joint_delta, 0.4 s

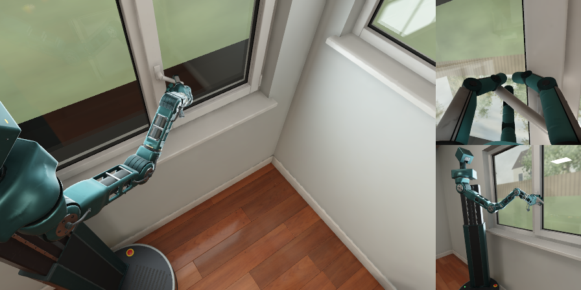R joints -73 50 77 7 -71 -78, 164 702 1281, -49 83 -26, -77 -29 57, 13, tips 0 -12 153, 14 8 152, -15 8 152. Torso joints 811. Camera 514 -181 2115, -9 58 -81, 98 20 3

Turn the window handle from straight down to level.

R499487515465670420487t500499501i499500500m508495496
